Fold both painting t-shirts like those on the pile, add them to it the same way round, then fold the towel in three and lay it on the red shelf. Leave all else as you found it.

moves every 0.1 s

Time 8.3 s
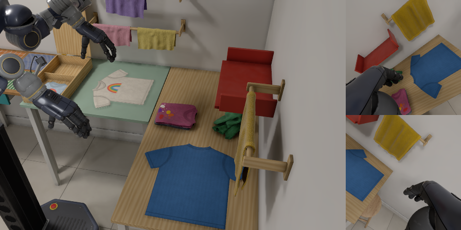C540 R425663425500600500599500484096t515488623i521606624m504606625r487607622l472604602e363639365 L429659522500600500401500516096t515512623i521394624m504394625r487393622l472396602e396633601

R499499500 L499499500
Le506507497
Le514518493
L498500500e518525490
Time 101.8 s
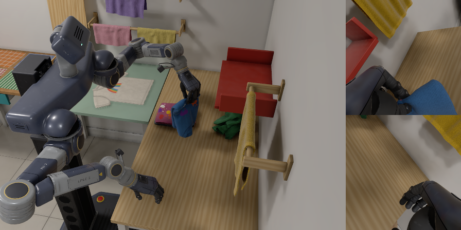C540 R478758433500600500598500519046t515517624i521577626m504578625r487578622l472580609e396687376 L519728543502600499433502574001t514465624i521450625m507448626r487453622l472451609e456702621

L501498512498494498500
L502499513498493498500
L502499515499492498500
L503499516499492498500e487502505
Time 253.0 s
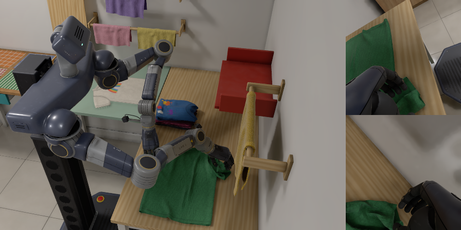C540 R556780492507600500599493510029t515525624i521568625m504569625r488570622l472572609e478715427 L470784516495595530486469594044t515483624i521423626m504424625r488423621l472421610e488692593

R498506500500502503500 L498507499
R498506501500502502500 L498507499
R499506500500502502500 L499507499
R499506499500502502500 L499506500
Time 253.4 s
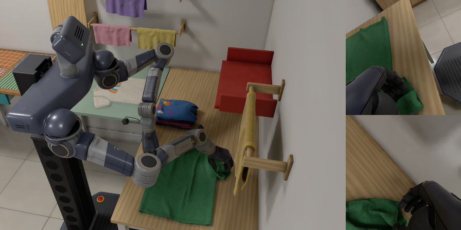C540 R556783492503600500600497507029t515525624i521569625m504570626r488570622l472572609e479717430 L470787516495595530486469594044t515483624i521423626m504424625r488423621l472421610e489695593

R499506499500502502500 L498505500
R499506500500501502500 L499504500
R499506500500501502500 L499503500
R499506499 L498502501
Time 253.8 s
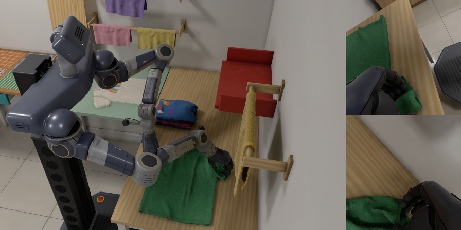C540 R556786492500600500600500505029t515525624i521569625m504570626r488570622l472572609e479718432 L470789516495595530486469594044t515483624i521423626m504424625r488423621l472421610e489697593

R499506499 L498502501
R499505500 L498501501
R499505500 L499500502
R498505500 L499500503
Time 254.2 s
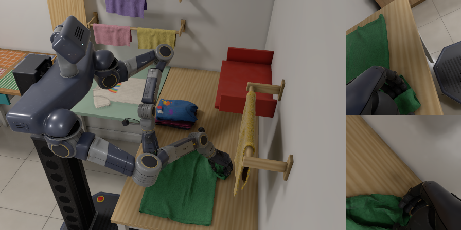C540 R556789492500600500600500505029t515525624i521569625m504570626r488570622l472572609e478719432 L470789517495595530486469594044t515483624i521423626m504424625r488423621l472421610e488697594

R498504500e501499503 L498500503
L498500502
R499500499500500500500
hold
R499499499
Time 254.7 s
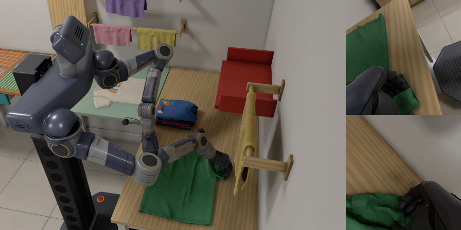C540 R556790492500600500600500505029t515525624i521569625m504570626r488570622l472572609e479719433 L470790518495595530486469594044t515483624i521423626m504424625r488423621l472421610e488697595

Rt500504500i500497500m500495499r500496500l500496500 Lt500496500i500505500m500504500r500504500l500503500
Ri500496500m500494499r500495500l500495500 L499499499499500500500t500495500i500506500m500505500r500505500
R498499500t500504500i500496500m500494500r500495500l500495500 L499500499i500506500m500505500r500505500l500503500
R497499500t500504500i500496500m500495500r500495500l500495500 L499501498498500499500t500496500i500506500m500505500r500505500l500504500
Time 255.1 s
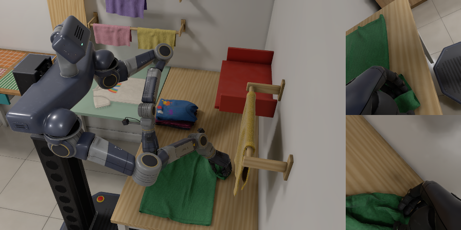C540 R556790492500600500600500505020t515529624i521565625m504563625r488565622l472567609e479719433 L470790518495596529486471594034t515478624i521430626m504429625r488429621l472424610e487697595

Ri500496500m500495500r500495500l500495500 L499501498498500499500t500496500i500506500m500505500r500505500
R498500499t500503500i500496500m500495500r500495500l500495500 L499500499498500500500i500506500m500505500r500505500l500504500
R497500500t500504500i500496500m500495500r500495500l500495500 L499500498498500500500t500496500i500506500m500505500r500505500l500505500
Rt500504500i500496500m500495500r500495500l500495500 L499501498497500499500t500496500i500506500m500505500r500505500l500505500
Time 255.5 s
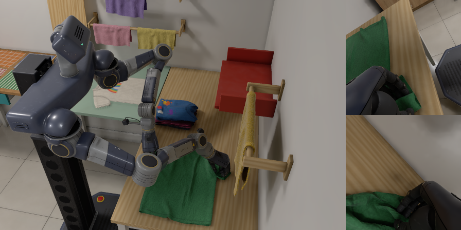C540 R555790493500600500600500505010t515533624i521560625m504557625r488558622l472560609e478719432 L470790517496597526485474595023t515474624i521437626m504435625r488435621l472430610e486698597

R497499500t500504500i500495500m500495500r500495500l500495500 L499501498t500496500i500506500m500505500r500505500l501506500
Rt500504500i500495500m500495500r500495500l501495500 L499500499498500500500t500496500i500507500m500505500r500505500l501506500
R498500499t500504500i500495500m500495500r500494500l501495500 L499500498498500500500t500496500i500507500m500505500r500505500l500506500
R498500499t500504500i500495500m500495500r500494500l500495500 L499501498498500499500t500496500i500507499m500505500r500505500l500506500
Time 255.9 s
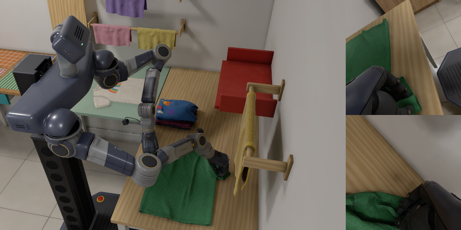C540 R555790492500600500600500505000t515538624i521554626m504551626r488552622l473554609e478719432 L470790516496597522485477596011t515469624i521445626m504441625r488441622l472438610e485700598

R497500499t500505500i500495500m500494500r500494500l500495500 L499501498498500499500t500495500i500507499m500505500r500505500l500506500
Rt499505500i500494499l500496500 L499501498498500500500t500495500i500506499m500505500r500505500l500506499
R497499500t500507500i500494498 L499500499498500500500t500495500i500505499m500505500r500505500l500506499
Rt500506499i500497499 L499500499t500495500m500505500r500505500l500506500
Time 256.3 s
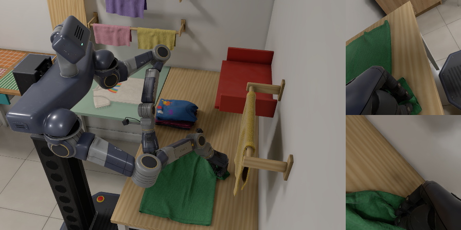C540 R554790493500600500600500505000t515538626i522551626m503549627r488547622l472550609e478719432 L470791516497598519485480597001t515465625i521451625m504448626r487447622l472445609e484701600

Rt501517494i499490497m501494497l500499500 Lt500494500m500505500r500505500
Rt503529486i498483493m501491494 Lt500492499m500505499r500505500l500505500
Rt504537480i497479490m502488493 Lt500493499
Lt501484494i499509496m500503498
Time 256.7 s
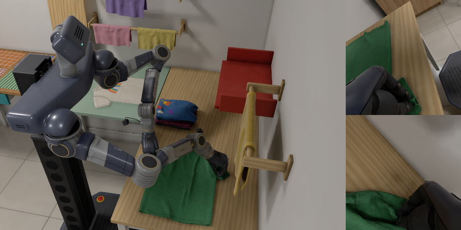C540 R554790493500600500600500505000t514540625i519551626m502548626r488547622l472549609e478719432 L470791516497598519485480597000t515463626i522450626m504452625r487453622l472451609e484702600

Ri501479490m503489494 Lt503472488i498516493m500507496
Rt505535482 Lt504463481i497521490m501509495
hold
Rt504534482i497479490
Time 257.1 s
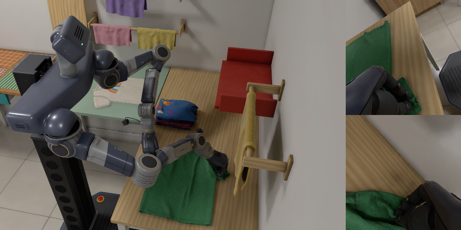C540 R554790493500600500600500505000t516542625i522551626m507549627r488547622l472549609e478719432 L470791516497598519485480597000t515462625i521450626m506452625r487453622l472451609e484702600

hold
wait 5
Le498504503
Le492515509
Le485527515
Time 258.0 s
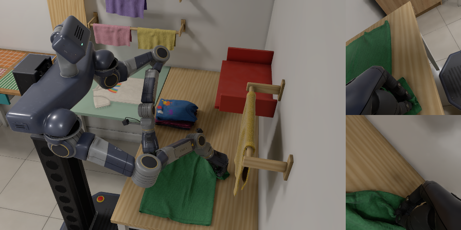C540 R554790493500600500600500505000t516542625i522552626m507550627r488547622l472549609e478719432 L470791516497598519485480597000t515462625i521450626m506452625r487453622l472451609e482705602

Le482532513
Le481532511
Le479533510
R499500499 Le477534508
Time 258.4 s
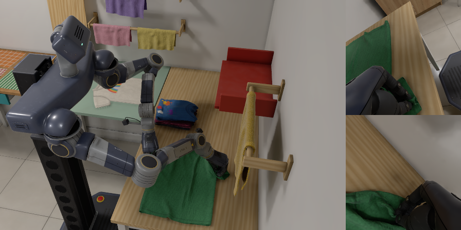C540 R554790493500600500600500505000t516542625i522552626m507550627r488547622l472549609e478719432 L470791516497598519485481597000t515462625i521450626m506452625r487453622l472451609e473719607

Le476534505
R499497499500499499500 L499498500499500499500e482521504
R500493500500498499500 L498495501499501499500e492505504
R502491500500498498500 L498492502499501500500e496497505
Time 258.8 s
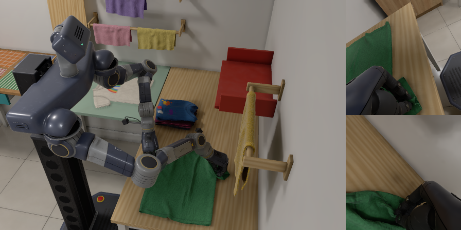C540 R554789493501600500600499506000t516542625i522552626m507550627r488547622l472549609e478719431 L470790516498598518486482597000t515462625i521450626m506452625r487453622l472451609e465728610

R502490500500498497500 L499492502498501500500
R503490500500497497500 L499492503498501499500
R504490501501497497500 L498492504498502499500
R506492502501496496500 L497493505497502499500
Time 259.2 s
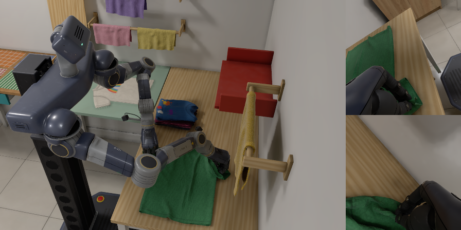C540 R556785493505600501599495510000t516542625i522552626m507550627r488547622l472549609e478718430 L470787518499599515488485598000t515462625i521450626m506452625r487453622l472451609e463726613

R508492504501494495500 L497494506496502500500
R511493505501492495500 L497495508495503500500
R514494507501491495500 L496495510494504499500
R515495509501490494500 L495496511494505500500
